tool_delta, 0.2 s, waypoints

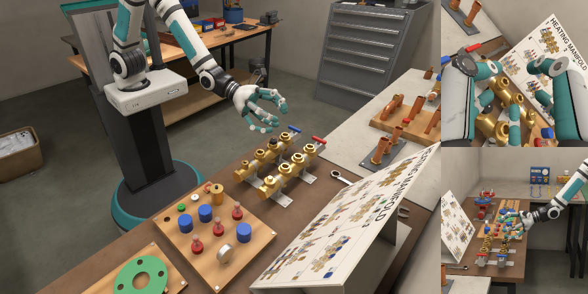R 152 416 676, 77 31 -55, -61 14 -78, 65, tips 0 -40 147, 38 -12 147, 24 33 147, -24 32 146, -38 -13 146. Base. Camera 585, -3 61 79, 100 5 0

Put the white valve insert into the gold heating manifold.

R500500500500500500501t500500500i499500500m500500500r500501500l500500500 B500500500
